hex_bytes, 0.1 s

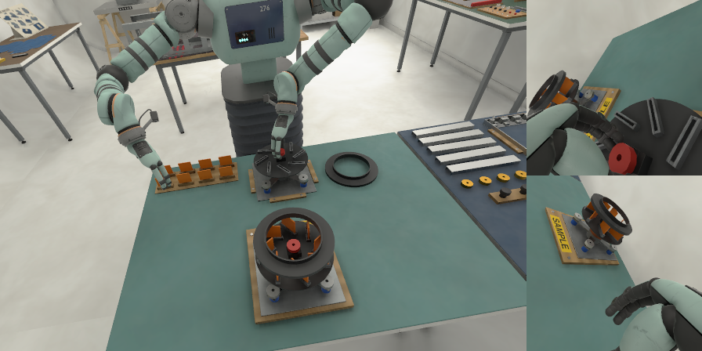R -320 472 532, 0 100 0, 60 0 -80, 42, tips 13 12 104, 20 66 105, 6 67 105. L -2 531 691, 0 100 0, 31 0 95, 36, tips 13 -15 105, 20 -64 106, 6 -64 106. Base. Camera 644, -7 67 74, 99 10 0

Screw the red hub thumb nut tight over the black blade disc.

8008008008008008007C98008008008008008008008008007FF7FD7FA800800800A288027B58008018598017F3856800800800800
